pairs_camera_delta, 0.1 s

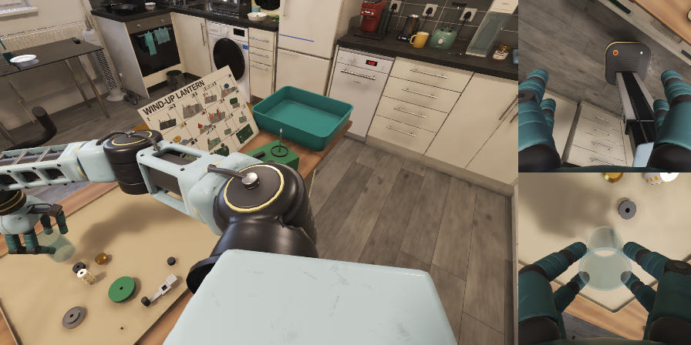R -509 163 588, -1 72 69, 4 69 -72, 37, tips 19 -26 130, 19 27 131, -19 27 131, -19 -26 131. L -301 391 -5, 0 72 69, 12 -69 71, 112, tips 19 66 131, 19 -66 131, -19 -66 131, -19 66 131. Base. Head -83 44. Camera 624, 0 -72 -69

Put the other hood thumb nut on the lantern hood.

R: position x=+13 y=-35 z=+48 rotation rx=+0.1 ry=+0.1 rz=+0.0 grip=-15 thumb thumb_x=+0 thumb_y=+7 thumb_z=-2 index index_x=+0 index_y=-11 index_z=-3 middle middle_x=+0 middle_y=-12 middle_z=-3 ring ring_x=+0 ring_y=+11 ring_z=-3 | L: position x=+0 y=-1 z=+0 rotation rx=-0.1 ry=+0.0 rz=+0.0 | base forward=+0 left=+0 turn_left=+0.0 | head pan=+0.1 tilt=+0.0
